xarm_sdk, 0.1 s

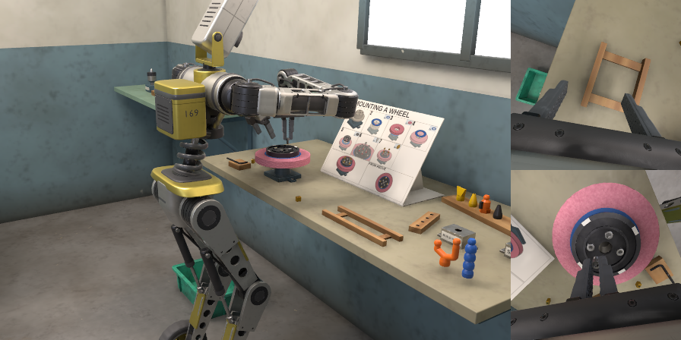R 333 -25 152, 2 0 -100, -92 39 -1, 11. L 417 254 95, 50 5 -87, 9 -100 0, 82. Base. Camera -749 -1562 619, 50 81 -30, 85 -52 0
right.set_servo_cartesian([332.9, -24.7, 151.6, -179.2, 0.6, -113.2])
right.set_gripper_position(82)
left.set_servo_cartesian([416.8, 253.7, 94.6, -179.7, -30.0, 5.2])
left.set_gripper_position(636)
base.move(0.0, 0.0, 0.0)

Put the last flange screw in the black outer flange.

right.set_servo_cartesian([331.6, -4.8, 142.6, -180.0, -0.1, -103.7])
right.set_gripper_position(0)
left.set_servo_cartesian([416.8, 253.3, 94.6, -179.7, -30.0, 5.2])
